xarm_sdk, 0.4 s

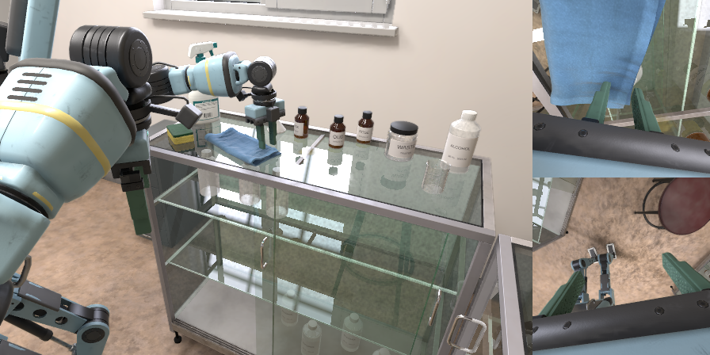R 360 -319 1148, 0 1 -100, 0 -100 -1, 110. L 694 147 993, 6 -6 -100, 92 40 3, 31. Camera 406 -809 1453, 25 83 -50, 96 -28 0
right.set_servo_cartesian([359.6, -319.3, 1148.3, -179.7, 0.0, 0.0])
right.set_gripper_position(850)
left.set_servo_cartesian([694.1, 147.3, 993.2, 178.3, 4.3, 113.5])
left.set_gripper_position(240)

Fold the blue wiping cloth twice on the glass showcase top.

right.set_servo_cartesian([359.7, -318.8, 1148.5, -179.7, 0.0, 0.0])
left.set_servo_cartesian([695.6, 141.4, 977.9, 177.4, 4.0, 113.2])
